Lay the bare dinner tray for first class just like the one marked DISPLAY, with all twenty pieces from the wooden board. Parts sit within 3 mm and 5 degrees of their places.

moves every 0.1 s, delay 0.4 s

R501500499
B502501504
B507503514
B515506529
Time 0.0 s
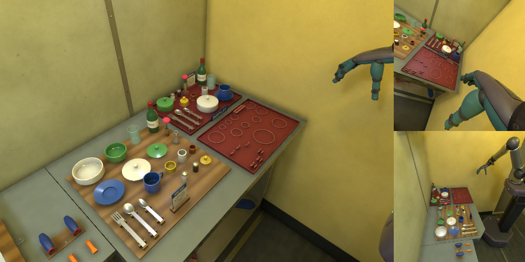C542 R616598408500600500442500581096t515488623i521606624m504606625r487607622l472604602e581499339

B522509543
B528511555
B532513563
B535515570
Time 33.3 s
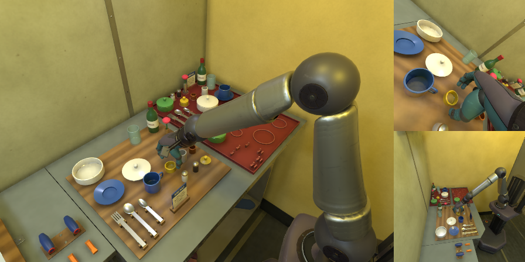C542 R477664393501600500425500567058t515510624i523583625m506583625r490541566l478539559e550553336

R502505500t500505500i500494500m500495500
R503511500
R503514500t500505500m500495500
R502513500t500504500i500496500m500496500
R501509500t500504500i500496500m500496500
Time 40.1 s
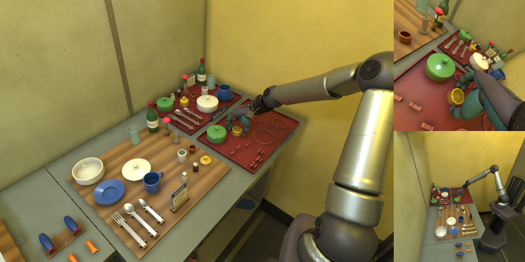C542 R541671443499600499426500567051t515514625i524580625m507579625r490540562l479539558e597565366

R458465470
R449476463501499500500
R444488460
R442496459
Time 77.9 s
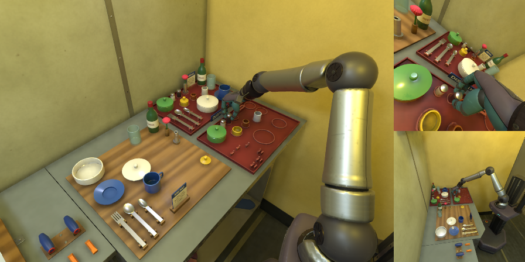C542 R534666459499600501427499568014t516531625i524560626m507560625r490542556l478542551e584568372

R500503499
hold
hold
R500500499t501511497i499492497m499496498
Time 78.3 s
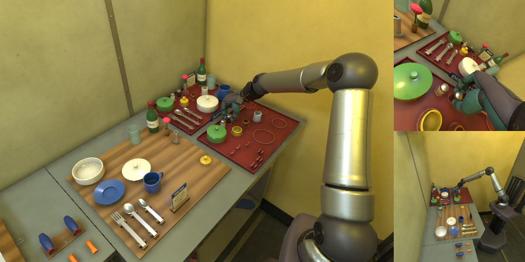C542 R534668459499600500427499568014t516531625i524560626m507560625r490542556l478542551e585569373

Rt500504499i500497499m500499499
Rt500499500i500501500m500501500
Rt500497500i499504500m501503500
Rt500495500i500505500m500505500
Rt500489500i499514499m500513500r500500503l501498502
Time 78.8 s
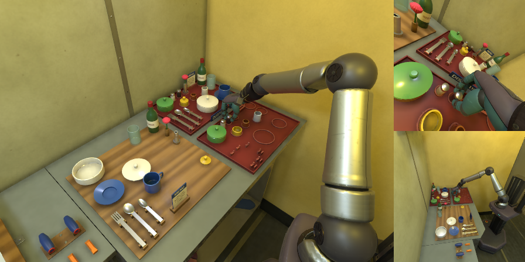C542 R534668459499600500427499568014t516531625i524560626m506560625r490542556l478542551e585570373

Rt500493499i499510499m500510500r500499504l500499503
Rt500497499i499506499r500498507l501498506
Rt500501500i500501500r500500504l500499504
Ri500499500r500500503l500500503
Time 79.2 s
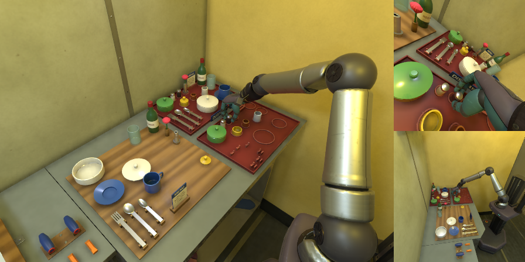C542 R534669459499600500427499568021t515527625i524564626m507563625r490542556l478542551e585570374

R500498499r500500502l500500502
R500493498501501500500
R498486497501502500500r500500502
R491478493500506500500r500499501l501500501
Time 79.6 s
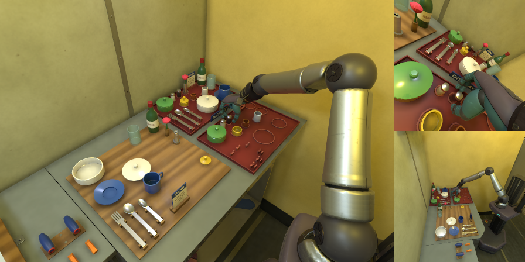C542 R534669459499600500427499568037t515521624i523573625m507573625r490541563l478539557e585570374

R483474488500511500500r500499501
R473476483500516500500
R466480479500521500500
R463484477500523500500
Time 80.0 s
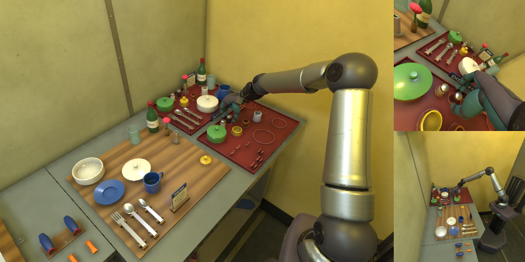C542 R534667459499600501428498569036t515521624i523572625m507573625r490541565l478539559e584569373

R461486476500524500500
R461488475500525500500
R461490475500525500500
R460491476500525500500
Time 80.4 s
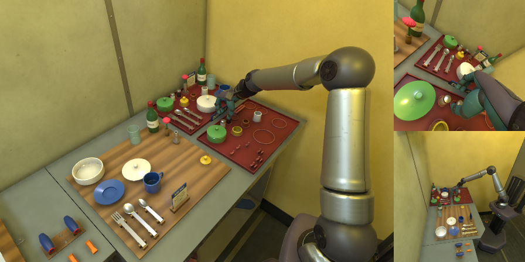C542 R527660455499600501439499579036t515521624i523572625m507573625r490540566l479539559e574562365

R460492476500525500500
R460492476500525499500
R460493475500525499500
R459493475501525499500
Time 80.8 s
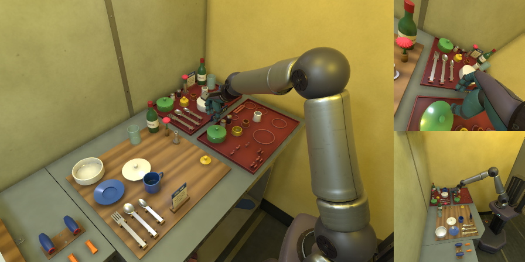C542 R515657447499600500462500593036t515521624i523572625m507573625r490540566l479539559e554558353

R459494475501525500500
R459495476501525500500
R461497476500525500500
R465500479500523500500
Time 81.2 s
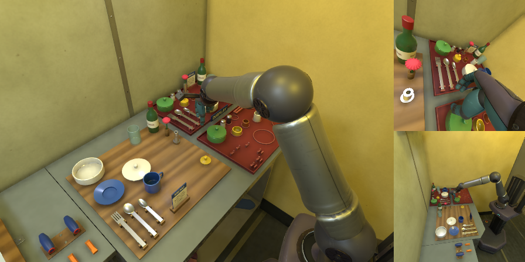C542 R502655440500600500489500599036t515521624i523572625m507573625r490540566l479539559e535562339

R470503481500520500500
R478506486500514500500
R485508490500510500500
hold
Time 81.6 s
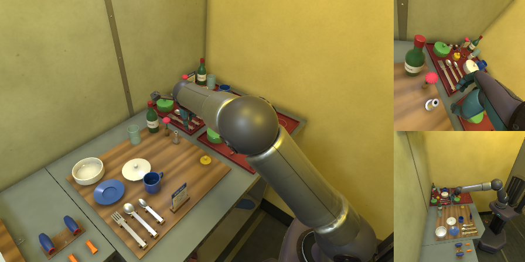C542 R487654431500600500520500598036t515521624i523572625m507573625r490540566l479539559e517572326

hold
hold
R501500500
hold
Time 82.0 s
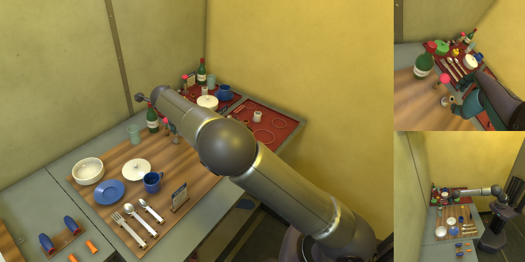C542 R480655427500600500534500594036t515521624i523572625m507573625r490540566l479539559e512577324

hold
hold
hold
R501499501
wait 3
R502507500t500505500i500496500m500496500
R503513500
R503517500t500505500i500496500m500496500
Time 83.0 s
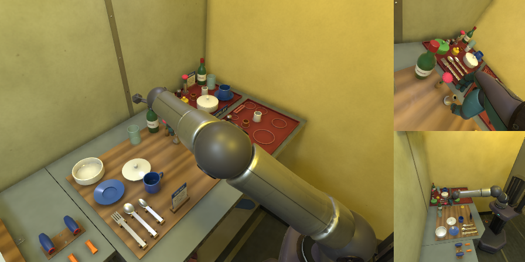C542 R480656427500600500536500593036t515521624i523572625m507573625r490540566l479539559e511578324

R502515500t500504500i500496500m500496500
R501510500t500504500i500496500m500496500
Rt499504500i500496500m500496500
Rt499504500i500496500m500496500
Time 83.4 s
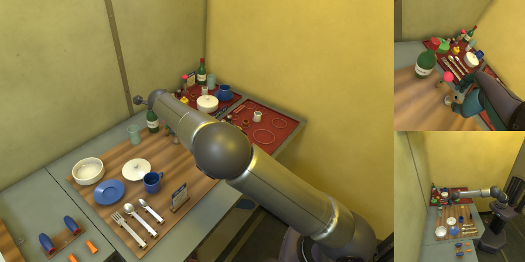C542 R480659427500600500536500593028t515526624i523569625m507569625r490540566l479539559e511579324

Rt500504500i500496500m500496500
R501500500t500505500i500496500m500496500
Rt500505500i500495500m500496500
Rt500500499i500499500m500496500
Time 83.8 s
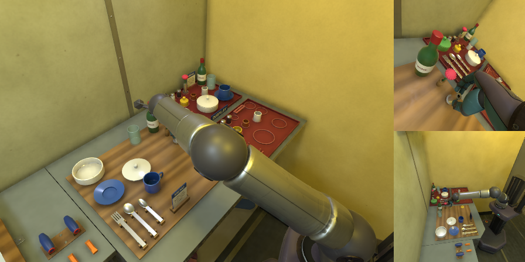C542 R480662427500600500536500593019t515530625i523564625m507564625r490540566l479539559e510580325

Rt500503499i500499500m499500500
Rt501508498i500497499m499498499r500500499
R501499500t501513496i499495498m500497498r500500497l500500497
R502493500t501510497
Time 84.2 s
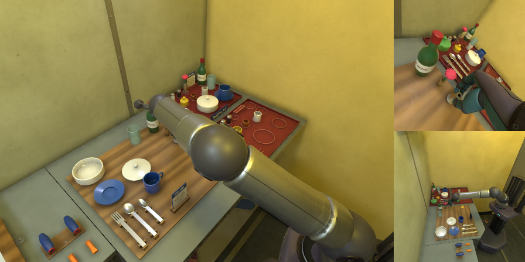C542 R480662427500600500536500593011t515534625i524560626m507560625r490540566l479539559e510580325

R504487502m500496498r500500497
R511477506i499494498r500500497l501501498
R520472512m500495498l501501498
R533470521500499500500t501509497m500495498r500500497l500501498
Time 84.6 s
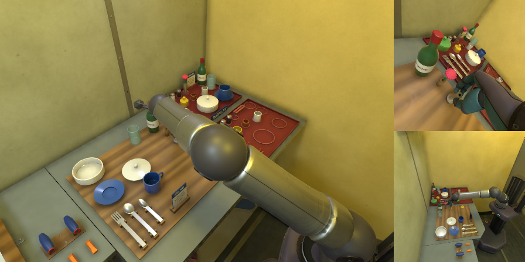C542 R480662427500600500536500593009t515536624i524560625m506560625r490540564l479539558e510580325

R544472529t501511497i499493498m500494498l500500498
R553477534t501512497r500501497l500500498
R557481537500499500500t501512496l500501498
R559485538l500501498
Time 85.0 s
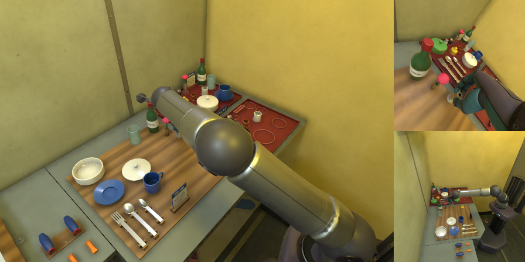C542 R483655429500600500536500593009t515536624i524560625m506560625r490540561l479540555e512577325

R559487538r499501499
R560490538500499500500
R560492538
R560495538r500501499
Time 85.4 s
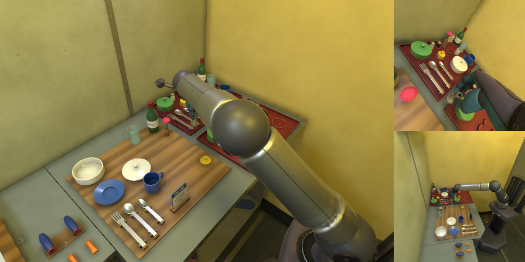C542 R499648440500600500535500594009t515536624i524560625m507560625r490541558l479541552e519572331

R560500538501499500500
R558508537
R554518534
R542529527500499500500
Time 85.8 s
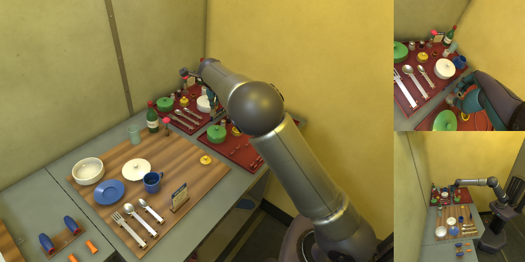C542 R518645452500600500534500594009t515536624i524560625m507560625r490542557l478541551e526568340

R530536518
R517535510
R509528504
R504517501
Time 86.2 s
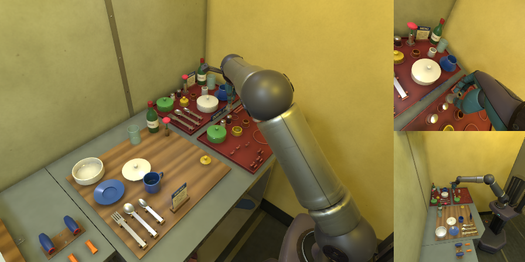C542 R536648464500600500533500594009t515536624i524560625m507560625r490542556l478541551e533569351

R501508499
hold
hold
hold
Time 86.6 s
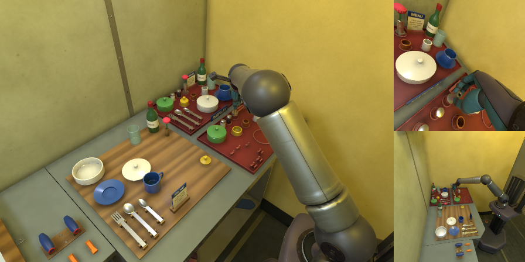C542 R542659468500600500533500594009t515536624i524560625m507560625r490542556l478541551e535573359

hold
hold
hold
R500499498
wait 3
R501500497501500499500
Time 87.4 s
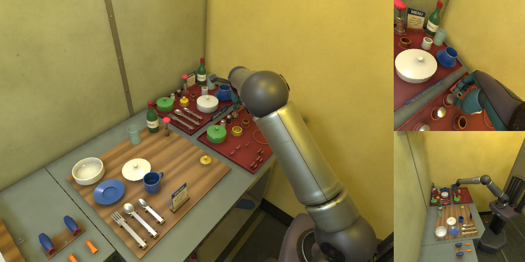C542 R542661468500600500533500594009t515536624i524560625m507560625r490542556l478541551e535573360

R501501496
R500504496
R501505498t501511497i498492498m499493497r500501499
R501505499
R501504499
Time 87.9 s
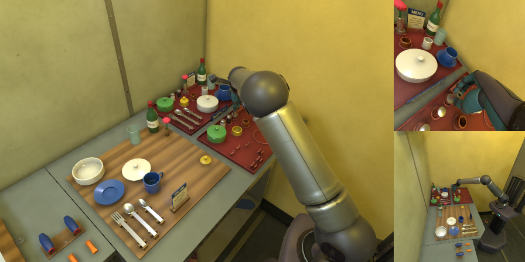C542 R542661467501600500533499594009t515536624i524560625m507560625r490542556l478541551e534573359

hold
hold
hold
hold
